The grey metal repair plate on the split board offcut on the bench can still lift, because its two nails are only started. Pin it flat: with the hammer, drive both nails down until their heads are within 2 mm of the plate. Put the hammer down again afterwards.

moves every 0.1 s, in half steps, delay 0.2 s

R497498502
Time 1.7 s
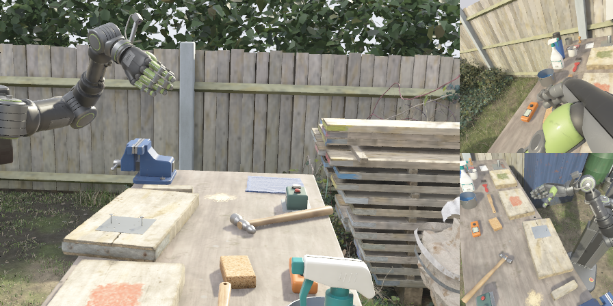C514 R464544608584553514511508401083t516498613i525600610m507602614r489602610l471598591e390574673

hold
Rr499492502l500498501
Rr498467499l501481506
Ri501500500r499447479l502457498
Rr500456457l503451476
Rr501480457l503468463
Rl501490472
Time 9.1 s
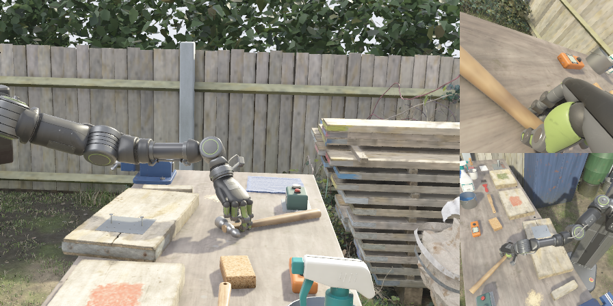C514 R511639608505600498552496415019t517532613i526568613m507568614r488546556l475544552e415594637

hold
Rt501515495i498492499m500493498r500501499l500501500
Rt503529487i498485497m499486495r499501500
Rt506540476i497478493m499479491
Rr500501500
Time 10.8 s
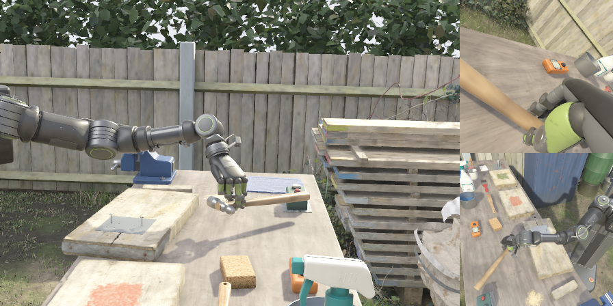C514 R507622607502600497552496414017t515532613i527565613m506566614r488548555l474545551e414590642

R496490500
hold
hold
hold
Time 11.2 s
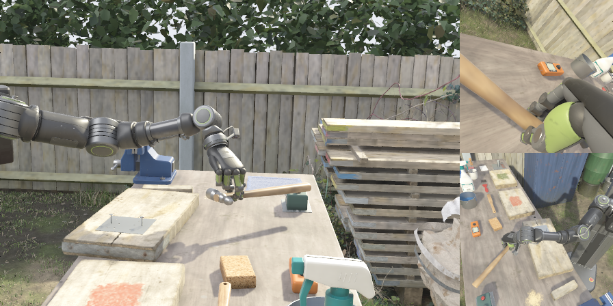C514 R506618608502600497552496414017t517532613i528564613m511566614r488548555l474545551e414589644

hold
R493492500
R493490500t510544472m495479490
hold
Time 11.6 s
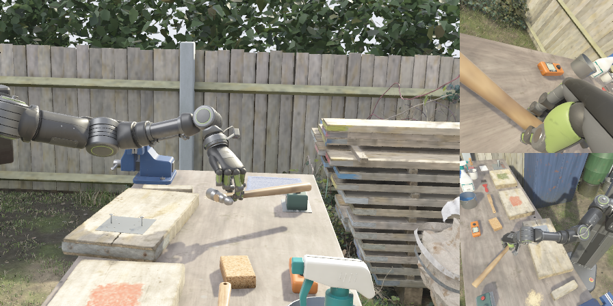C514 R506618608502600497552496414017t517532613i528564613m511566614r488548555l474545551e414589644

hold
Rt509544472m500483492
Rm502486493
R491494504500502500500
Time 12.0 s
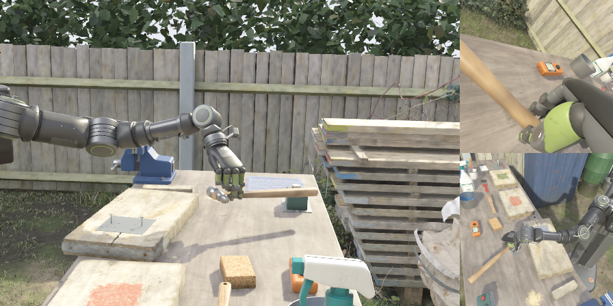C514 R506617607502600497551496414017t520531613i527565613m504563613r488548555l474545551e414589644

R481494508500510500500
R466496517502522499500t505545471m499485492
R446498528502536499500
R428500540500548500500e475522531
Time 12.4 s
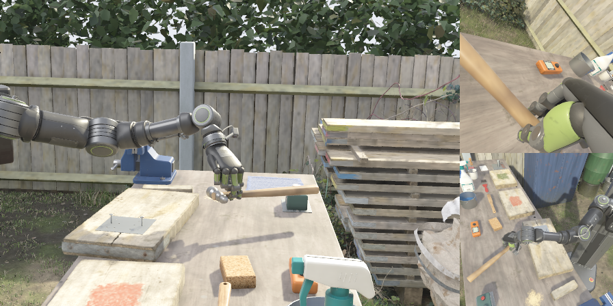C514 R504617608501600497549496413017t522531613i528565613m507564613r488548555l474545551e413589645

R413498549500558500500t505545472m502486494e470516538
R407500558500562500500e466496551
R405498564500562500500e465478556
R411500565501558502500m501483492e465474549
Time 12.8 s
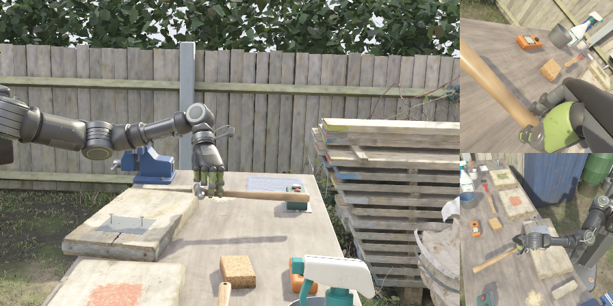C514 R489618617501600497513497401017t519531613i527565613m504564613r488548555l474545551e406593655

R419506562501552502500e470480538
R434514552501542502500
R453526538501530502500
R471532521501518502500
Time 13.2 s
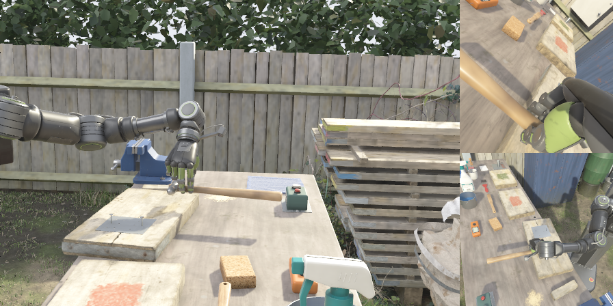C514 R472620630500600497475497403017t517532613i528565613m507566614r488548555l474545551e399589664

R486534511
R493526504500502500500
R496516500
R497506499
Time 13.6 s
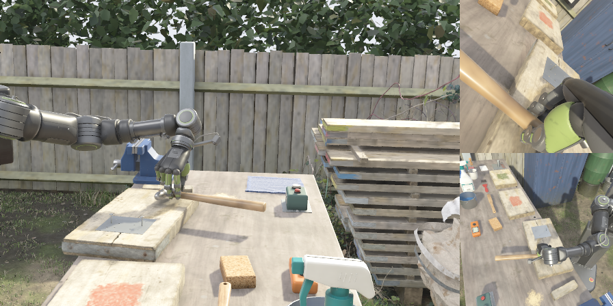C514 R467628634499600497464497407017t517532613i528565613m507566614r488548555l474545551e397592664

hold
hold
R497500499t507541477i496483495m499484493
Rt503518494i498493499m499493498
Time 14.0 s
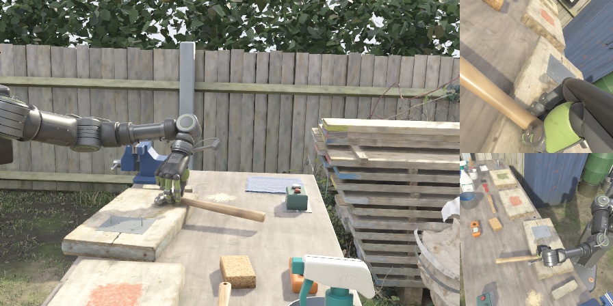C514 R467629634499600497464497407017t517532613i528565613m507566614r488548555l474545551e397592664

Rt501500500i500501500m500499500
Rt501499500i500501500m500501500
Rt501499500i500502501m500501500
Rt501499499i500503500m500502499
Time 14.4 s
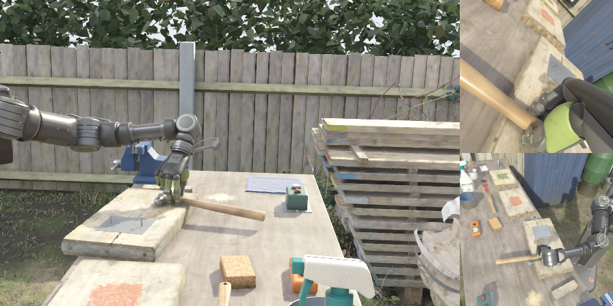C514 R467629634499600497464497407019t516531613i527565613m507567614r488548555l474545551e397592664

Rt501497500i500506501m500504500
R498500501t500491500i500513501m500511500r500499504l500499503
Rt500489500i499511500r500499503
Rt500489500i498506500m500505500r500498504l500498503
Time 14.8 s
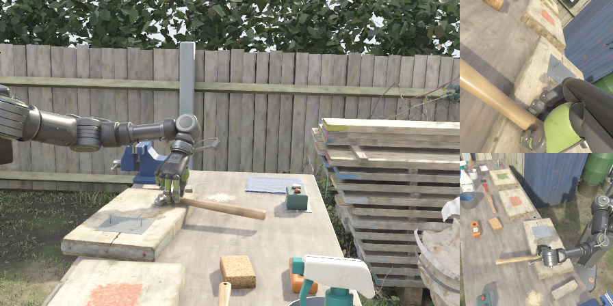C514 R467629634499600497464497407024t517529613i527569613m507570614r488548555l474545551e397592664

Rt500492500r500498503l500499504
R498490501t500494500r500499503
R498478501t499493500i500503500m500503500
R497460499501506497500t499498500r500501503l500500501
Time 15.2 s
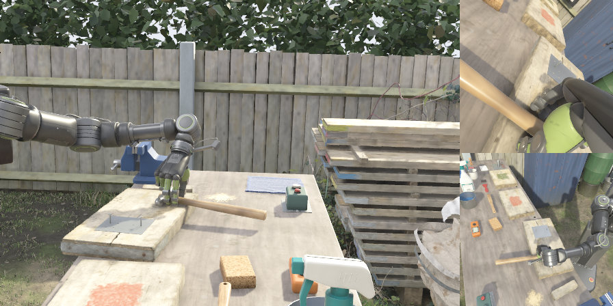C514 R467630634499600497464497407043t517519613i526579614m507578614r488545560l474543555e397592664

R497446499501512494500t500502501m500503500r500501502
R500446496503526486500m500502500e513464501
R501454494507542478500t500503500e514454500
R505470492514562470500e516440499
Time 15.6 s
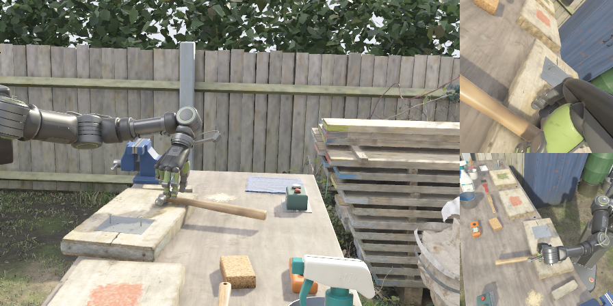C514 R467621634502600498458499409050t516516613i526582614m507581614r488546563l474543557e399587665

R506482491519574466500e517428496
R507490488524582468500
R507490488528584473500
R508492490534584478500e522420471
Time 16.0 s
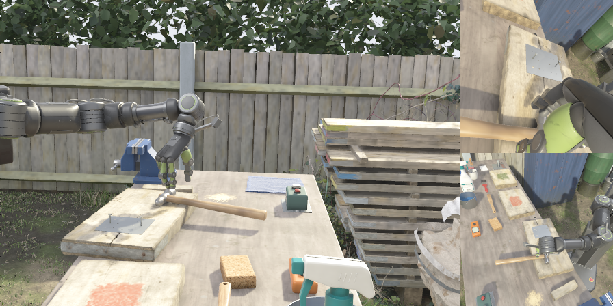C514 R469616633523597503424520438048t516518613i526582614m507582614r488546564l474543557e402574664

R509492492538582485500e524414463
R509492492542580494500e528430448
R511494488544580502500e532448436
R514494489545580511500e535456425
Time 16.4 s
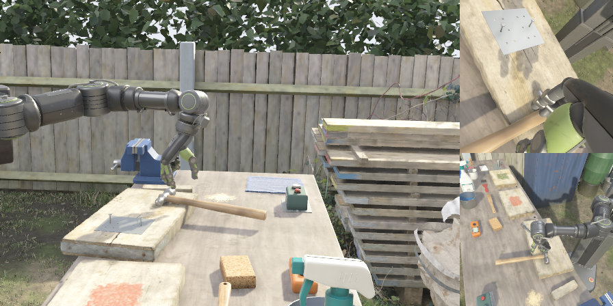C514 R472615631538592507408539490048t516518613i526582614m507582614r488546564l474543557e406563659

R514496489546578520500e533470419
R514496489546574527500e531476408
R514496489545572533500e524484408
R514498489543574537500
